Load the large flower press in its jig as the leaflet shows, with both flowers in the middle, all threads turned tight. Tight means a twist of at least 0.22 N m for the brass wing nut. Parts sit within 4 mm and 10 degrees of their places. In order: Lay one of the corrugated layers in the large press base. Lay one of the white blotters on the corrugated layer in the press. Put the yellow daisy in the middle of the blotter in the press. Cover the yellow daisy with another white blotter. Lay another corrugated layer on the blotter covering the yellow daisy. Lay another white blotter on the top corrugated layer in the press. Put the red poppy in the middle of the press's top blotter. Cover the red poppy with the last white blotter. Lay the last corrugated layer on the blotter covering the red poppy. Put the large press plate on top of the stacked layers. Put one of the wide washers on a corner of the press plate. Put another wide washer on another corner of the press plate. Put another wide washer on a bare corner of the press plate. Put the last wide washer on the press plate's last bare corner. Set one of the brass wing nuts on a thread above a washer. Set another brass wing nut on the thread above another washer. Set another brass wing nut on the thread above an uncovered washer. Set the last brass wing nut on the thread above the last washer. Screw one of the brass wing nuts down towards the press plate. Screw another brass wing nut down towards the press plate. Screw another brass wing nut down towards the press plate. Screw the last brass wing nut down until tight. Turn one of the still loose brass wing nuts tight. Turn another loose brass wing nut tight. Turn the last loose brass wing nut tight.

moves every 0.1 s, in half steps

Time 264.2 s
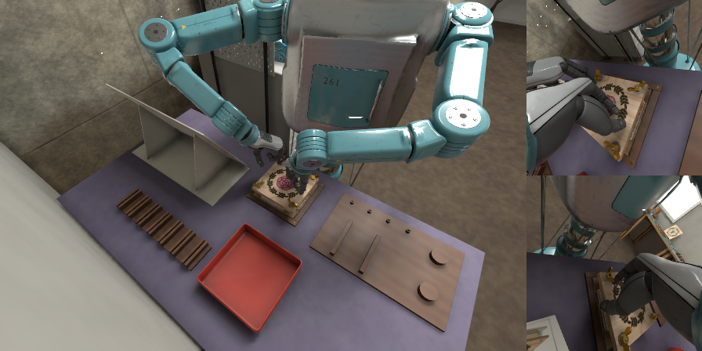C550 R499648386500600500599500514024t515521624i514576626m506544575e429572423 L521650362509597479538477411005t515468625i516440625m506456575e592586349

R480502530 Li495473502
R495502535i501494499
R513502534
R527502525i501497500 Li495472502
R535502512
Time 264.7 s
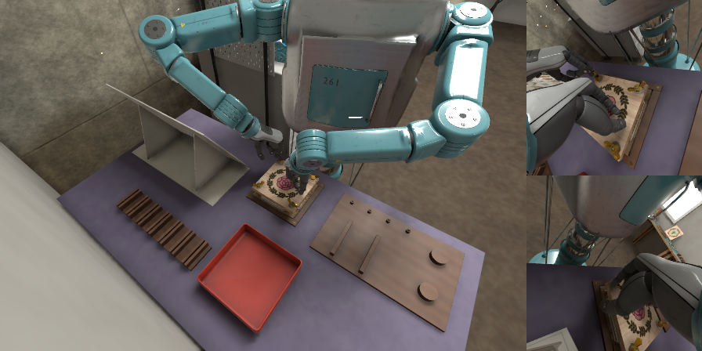C550 R502648393500600500599500514019t515521624i515567625m506544574e428571429 L521650362509597479538477411004t515468625i516440625m506456575e592586349

R539502498i500503501
R534502482i500505501 Li495471502
R524502469i500507501
R505500463i499507501
R488500462i499506500 Li495470501
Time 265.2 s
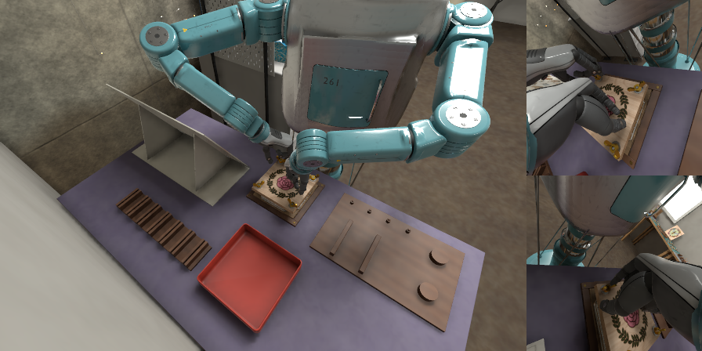C550 R507648388500600500599500514022t515521624i516574626m506544575e430573420 L521650362509597478538477411005t515468625i516440626m506456575e592586349

R471502470i499503500
R462502481e494492515
R460502499i499498499
R465502514i500495499
R477502526i500493499 Li495470502
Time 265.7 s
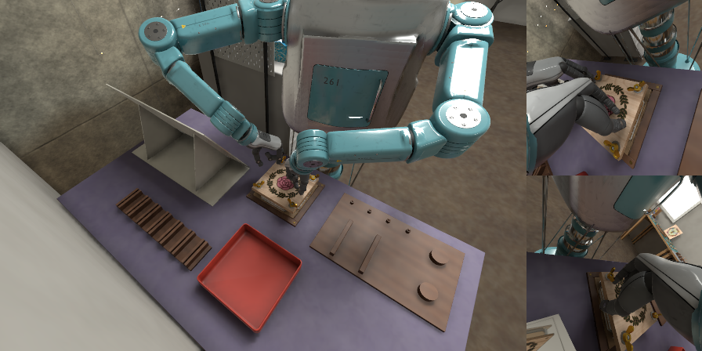C550 R499648387500600500599500514024t515521624i514577625m506544575e429572425 L521650362509597479538477411005t515468625i516439625m506456575e592586349

R490500533i501493500
R507502535i501493500
R523502530i502495500 Li495469500
R533502519
R539502502i501502500
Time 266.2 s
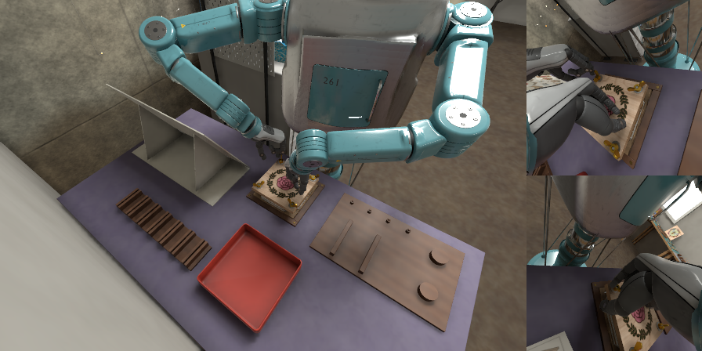C550 R503648394500600500599500514018t515521624i516566624m506544574e428572428 L521650362509597479538477411005t515468625i516439625m506456575e592586349

R535502486i500505501 Li495469501
R527502474i499507501
R512502465i499508501 Li495469501
R494502462i498507501e509496476
R477500468 Li495468501
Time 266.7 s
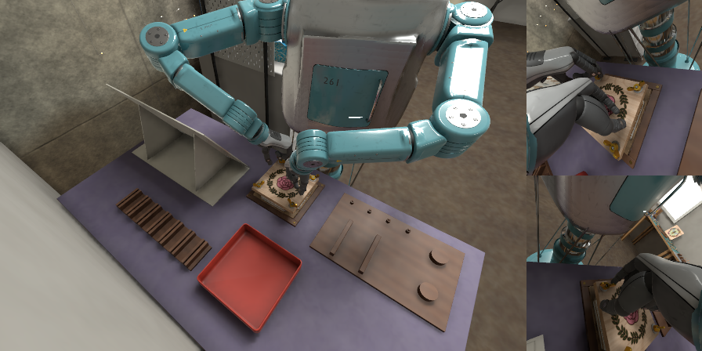C550 R506648387500600500599500514023t515521624i515576626m506544575e431573420 L521650361509597478538477411005t515468625i516439624m506456575e592586349

R465500478
R460502494
R463502508i500496499 Li495470502
R471502522i500494499
R485502532i501493499 Li495471502
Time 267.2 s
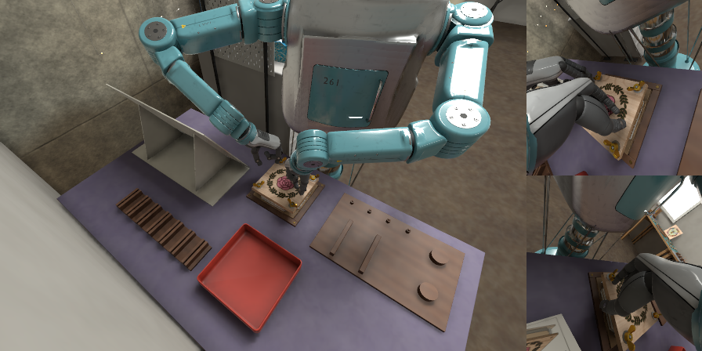C550 R498648388500600500599500514023t515521624i514576625m506544575e428572427 L521650361509597479538477411006t515468625i516439625m506456575e592586349

R503502535i501493499
R519502532i502494500 Li495472502
R530502522
R539502508 Li495472502
R537502492i500504501e513500456 Li495472502
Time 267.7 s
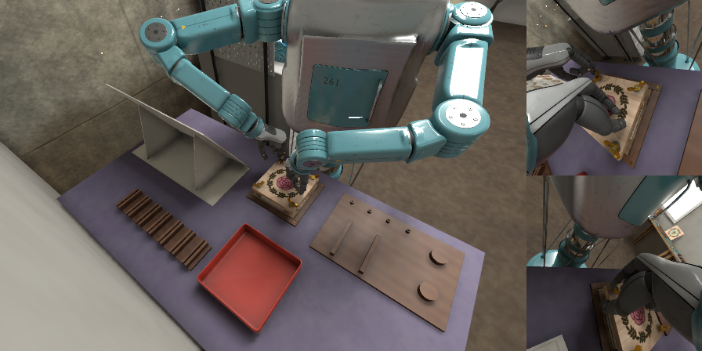C550 R504648393500600500599500514018t515521624i516565624m506544574e428573427 L521650362509597479538477411005t515468625i516440625m506456575e592586349

R531502479i500507501
R517502467i499508501
R500502460i499508501
R482502464 Li495471501
R468500475i499502500
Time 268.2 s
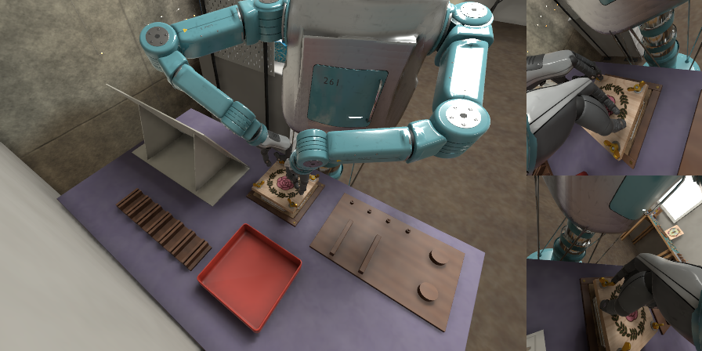C550 R505648386500600500599500514024t515521624i516577626m506544575e431573420 L521650362509597479538477411005t515468625i516440625m506456575e592586349

R461500490i499499499 Li495471501
R461502504i499496499
R472502518i499494499 Li495470502
R486502528i500493500
R494502521i501493500
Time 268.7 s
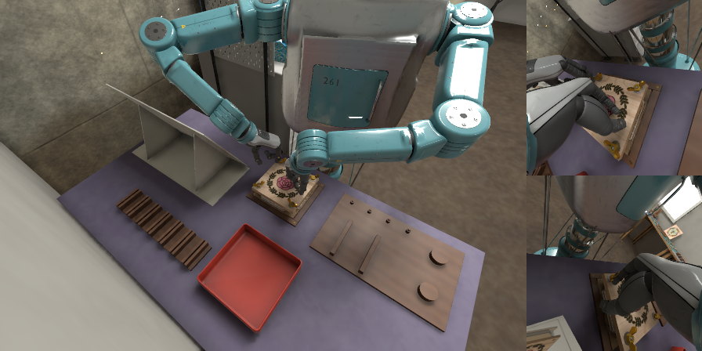C550 R498648389500600500599500514023t515521624i514575625m506543574e428572427 L521650362509597479538477411005t515468625i515439625m506456575e592586349

Ri502493500 Li495471501
hold
hold
hold
hold
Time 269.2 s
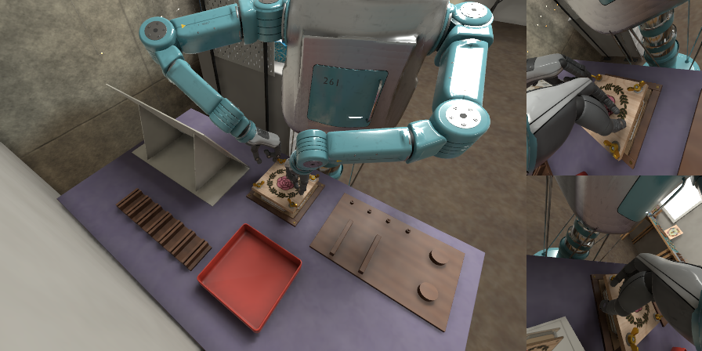C550 R498648389500600500599500514020t515521624i515570625m506543574e428572428 L521650362509597479538477411005t515468625i516439625m506456575e592586349

R507502515
R514502525i501501500
R525504524
R533504512i500503500e506498475
R536502494i500505500 Li495472502
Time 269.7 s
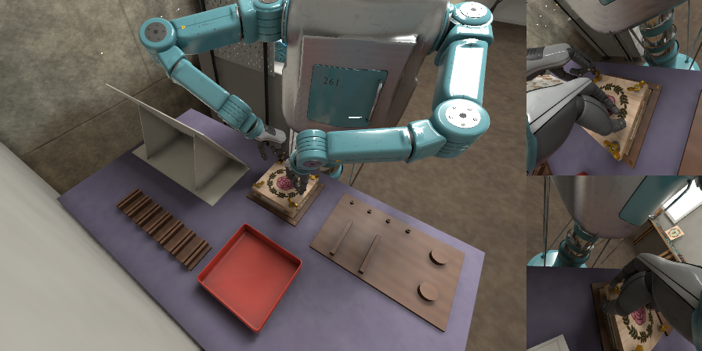C550 R504648393500600500599500514019t515521624i516567625m506544574e428572427 L521650362509597478538477411005t515468625i516439625m506456575e592586349

R531500479i499506501
R517500469i499507501
R502502461i499506501
R484502463i499505500 Li495473502
R470500472i499502500
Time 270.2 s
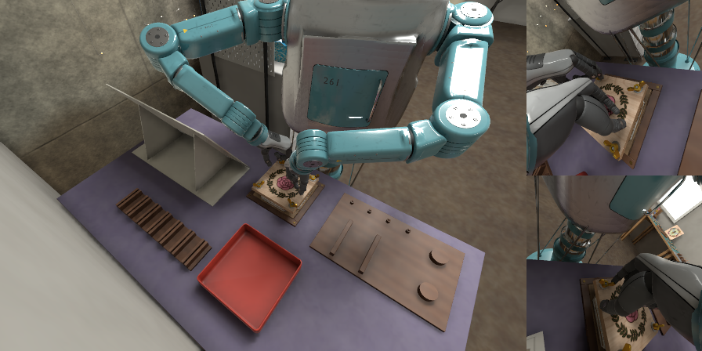C550 R505648386500600500599500514024t515521624i515577626m506544575e431573420 L521650362509597479538477411005t515468625i516439625m506456575e592586349

R460500488i499499500
R459502503i499496500
R468502517i500494500
R480502530i501492499 Li495474503
R497502535i501491499
